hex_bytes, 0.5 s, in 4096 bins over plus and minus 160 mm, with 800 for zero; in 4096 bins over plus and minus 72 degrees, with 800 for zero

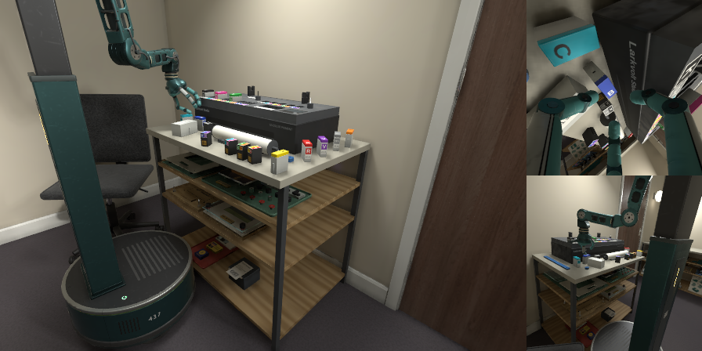R -327 213 1352, 65 75 -6, 75 -66 -6, 52, tips 0 -34 153, 30 17 152, -30 17 152. Base. Camera 1107, 1 38 92, 100 -2 0

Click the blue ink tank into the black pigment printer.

81F7059237FE7EE814A4E800800800800800800800800800800800800
